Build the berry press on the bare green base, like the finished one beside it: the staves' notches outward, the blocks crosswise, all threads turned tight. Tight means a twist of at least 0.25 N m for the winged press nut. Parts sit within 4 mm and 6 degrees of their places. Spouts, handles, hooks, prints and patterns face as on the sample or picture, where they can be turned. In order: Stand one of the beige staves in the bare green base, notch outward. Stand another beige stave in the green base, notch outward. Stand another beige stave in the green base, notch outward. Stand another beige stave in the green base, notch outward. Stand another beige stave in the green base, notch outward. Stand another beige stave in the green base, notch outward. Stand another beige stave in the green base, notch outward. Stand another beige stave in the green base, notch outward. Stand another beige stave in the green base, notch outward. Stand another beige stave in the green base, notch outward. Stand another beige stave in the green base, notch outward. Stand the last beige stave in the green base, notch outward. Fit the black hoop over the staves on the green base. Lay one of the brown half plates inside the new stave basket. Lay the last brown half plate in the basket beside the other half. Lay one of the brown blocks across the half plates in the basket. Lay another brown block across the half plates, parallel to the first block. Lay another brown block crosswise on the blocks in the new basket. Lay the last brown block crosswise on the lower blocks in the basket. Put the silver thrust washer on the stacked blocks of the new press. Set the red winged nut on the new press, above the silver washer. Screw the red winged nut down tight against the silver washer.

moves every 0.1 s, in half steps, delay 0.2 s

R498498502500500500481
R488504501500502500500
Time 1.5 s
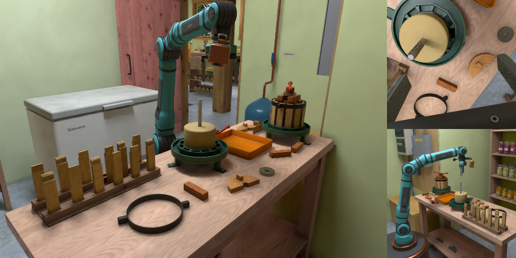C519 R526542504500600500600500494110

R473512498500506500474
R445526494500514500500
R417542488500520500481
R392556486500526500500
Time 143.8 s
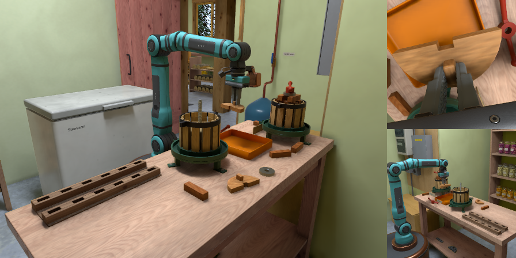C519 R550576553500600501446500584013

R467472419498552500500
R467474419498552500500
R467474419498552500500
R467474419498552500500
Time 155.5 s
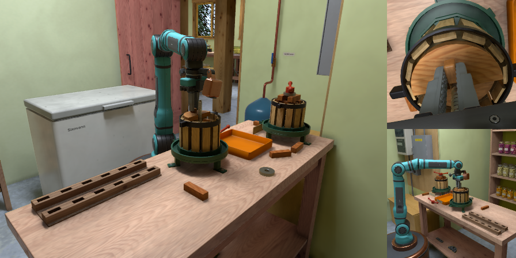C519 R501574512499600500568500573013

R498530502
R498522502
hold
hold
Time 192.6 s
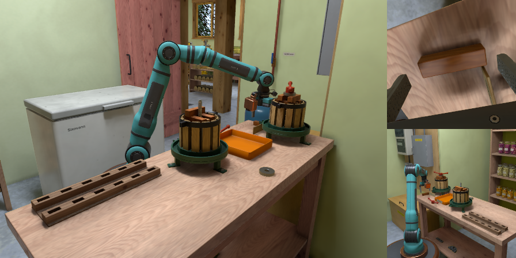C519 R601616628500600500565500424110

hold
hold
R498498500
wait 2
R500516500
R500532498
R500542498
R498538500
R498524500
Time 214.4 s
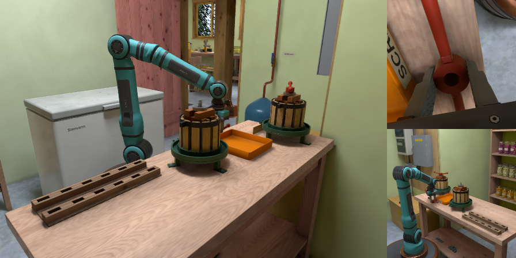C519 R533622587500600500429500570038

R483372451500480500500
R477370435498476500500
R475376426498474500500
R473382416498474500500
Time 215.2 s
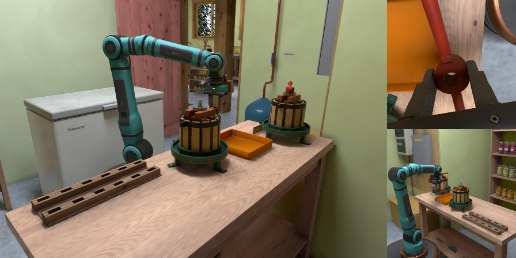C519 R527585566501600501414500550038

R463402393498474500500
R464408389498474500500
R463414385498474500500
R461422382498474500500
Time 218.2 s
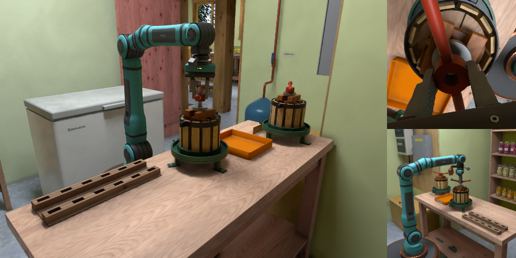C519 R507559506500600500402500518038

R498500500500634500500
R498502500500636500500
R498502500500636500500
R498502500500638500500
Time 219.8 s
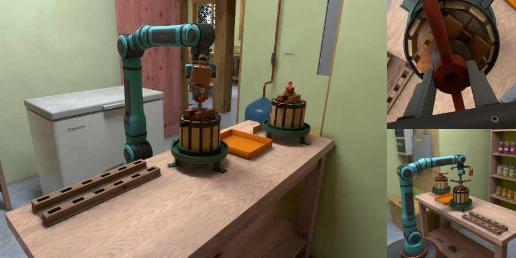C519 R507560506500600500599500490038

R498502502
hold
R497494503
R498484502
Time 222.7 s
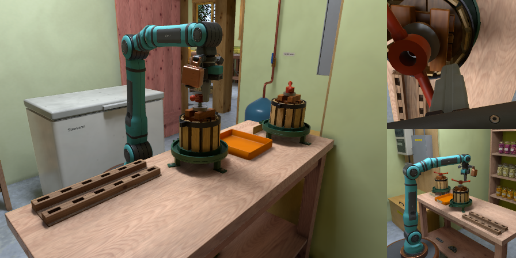C519 R510560494500600500591500458000

R429498549
R442498577
R463500599
R503500610
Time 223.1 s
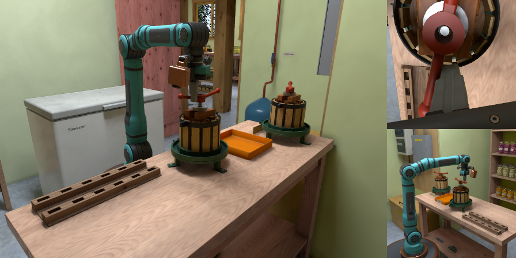C519 R498560498500600500591500458000

R541500608
R582500580
R608500543
R615500490
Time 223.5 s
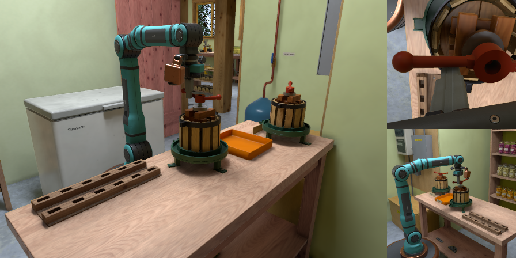C519 R499560514500600499591500458000

R605502447
R570502410
R526502389
R471500390
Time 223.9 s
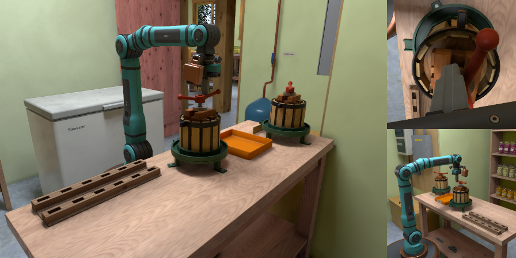C519 R515560514499600500591501458000

R428498408
R396498448
R381498492
R391498545
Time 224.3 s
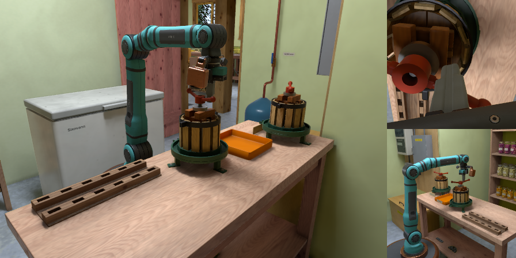C519 R515561497499600500591501458000

R414500583
R459500610
R504500618
R554500602
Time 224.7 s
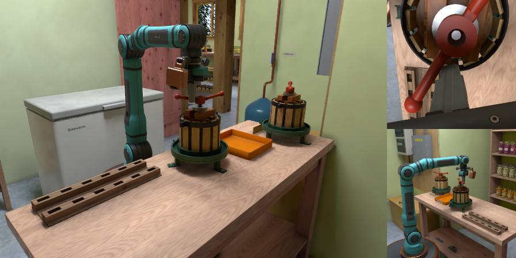C519 R497561502500600500591500458000

R589500574
R611500526
R614502480
R592502434
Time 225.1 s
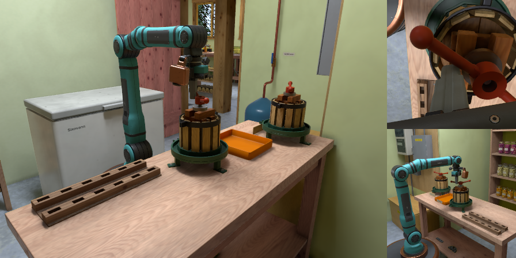C519 R503561516500600499591500458000

R560502402
R507500388
R459500392
R416500421
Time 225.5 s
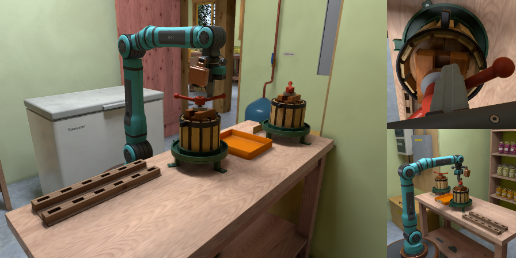C519 R519562507499600500591501458000

R388500460
R384498512
R394498557
R429498594
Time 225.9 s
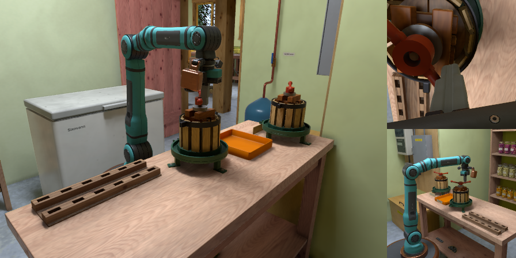C519 R507563494500600500591500458000

R469500614
R522500614
R565502596
R599500557
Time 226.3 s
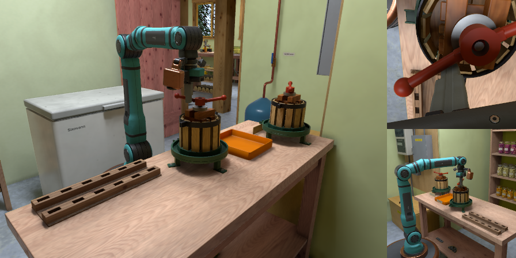C519 R496563506500600500591500458000

R616502514
R608500463
R587502423
R541502394
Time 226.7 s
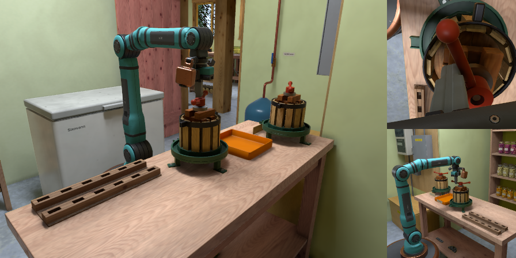C519 R511563517499600499591501458000

R495502386
R442500400
R406498429
R384498477
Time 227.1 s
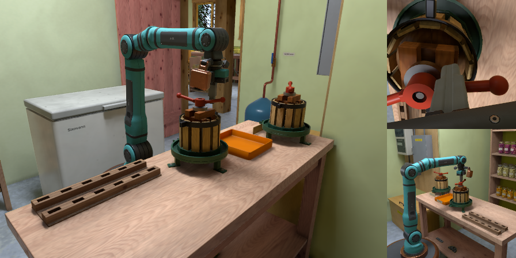C519 R518564501499600500591501458000

R382498523
R404500565
R434498589
R473498596
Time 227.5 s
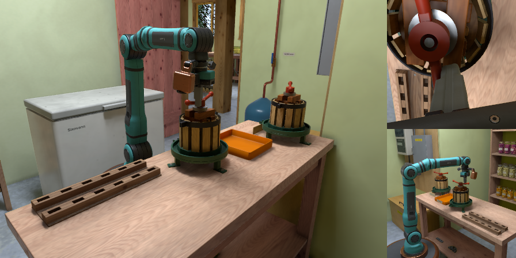C519 R503564496500600500591500458000

R503498592
R526500576
R537500561
R538500542
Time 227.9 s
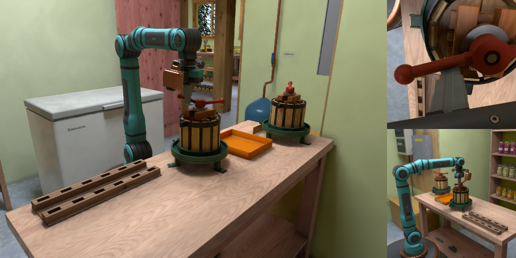C519 R496564511500600500591500458000

R531498528
R520498516
hold
hold
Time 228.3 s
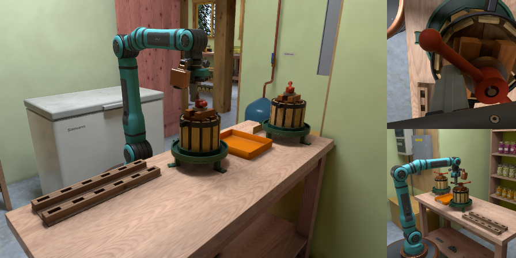C519 R502565518499600500591500458000

hold
hold
R501498504
R505498505
R512498506
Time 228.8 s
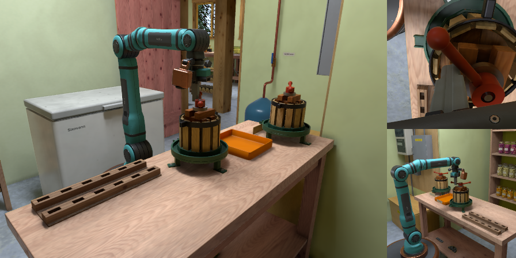C519 R503565518499600500591500458000

R513498505
R513496505
R513496505
R513496505
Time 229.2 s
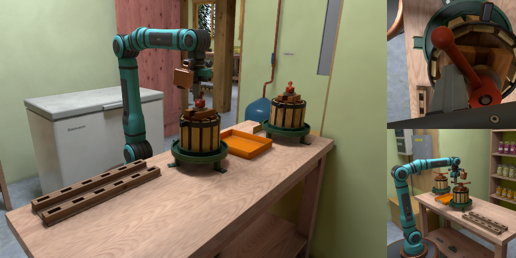C519 R505565519499600500591500458000

R515498503
R513498503
R513498501
R511498504
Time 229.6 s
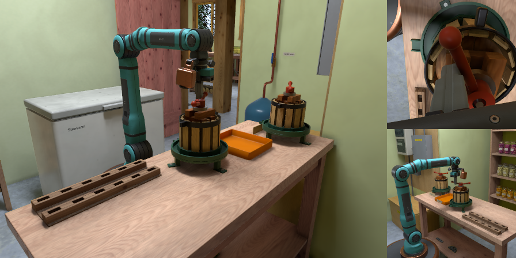C519 R507564519499600500591500458000

R511498502
hold
hold
R505498503
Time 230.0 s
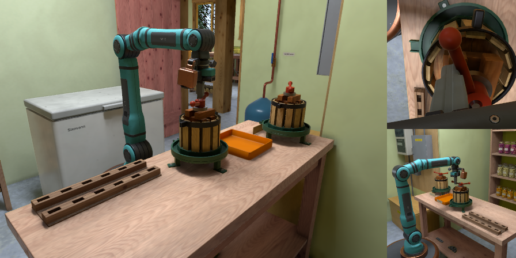C519 R508564519499600500591501458000

R493498504
R482494502
R480480503
R484458502
R490426502
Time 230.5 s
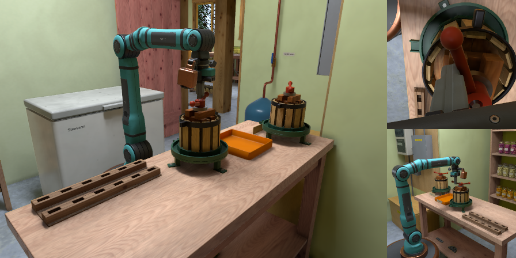C519 R507564519499600500591501458000

R493396506
R485374516
R474368529500500500530
R457378545
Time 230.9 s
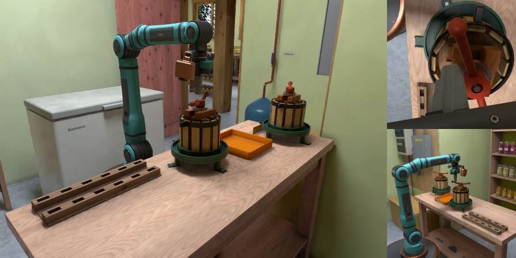C519 R505553519500600500591500458000

R445396558500500500540
R447424555500500500537
R455450547
R472474529
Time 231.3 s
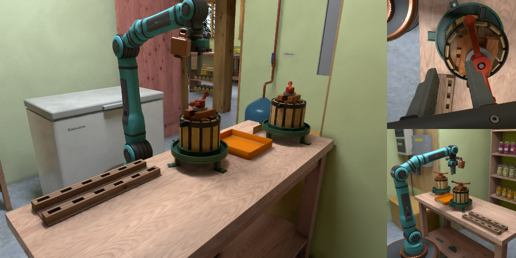C519 R499534526500600500591500458051

hold
hold
hold
hold
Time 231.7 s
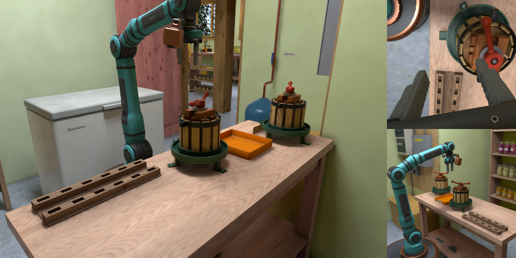C519 R495529530500600500591500458060

hold
hold
hold
hold
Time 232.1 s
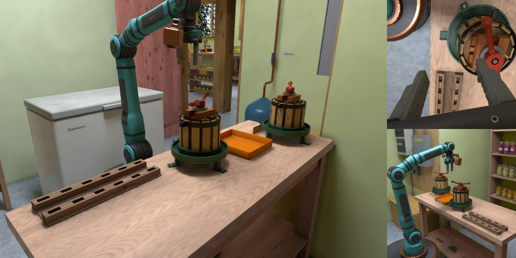C519 R495529530500600500591500458060

hold
hold
hold
hold
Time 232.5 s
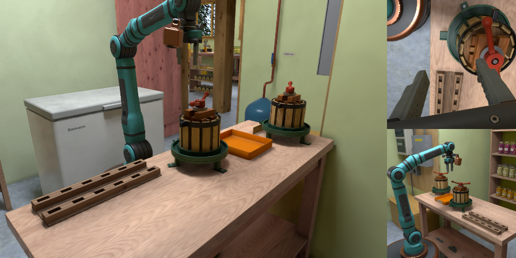C519 R495529530500600500591500458060

done
